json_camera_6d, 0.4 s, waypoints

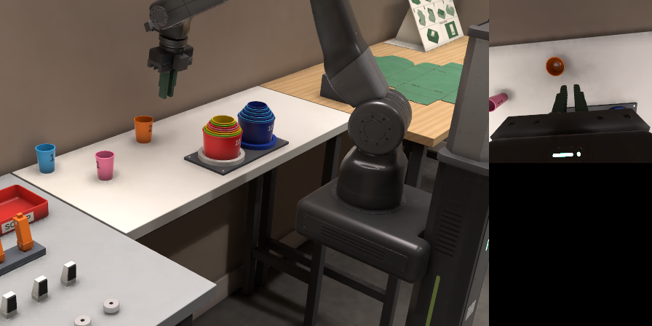R -197 -178 1630, -18 85 50, 62 -30 73, 12. Base. Camera 1478, 6 -90 -42
{"arm": {"position": [-0.197, -0.178, 1.630], "rotation": [-0.766, -0.441, 0.468, 0.618, -0.301, 0.727], "gripper": 0.012}, "base": [0.000, 0.000, 0.000]}

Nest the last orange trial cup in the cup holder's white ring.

{"arm": {"position": [-0.253, -0.141, 1.644], "rotation": [-0.765, -0.445, 0.466, 0.617, -0.298, 0.729], "gripper": 0.012}, "base": [0.000, 0.000, -0.001]}
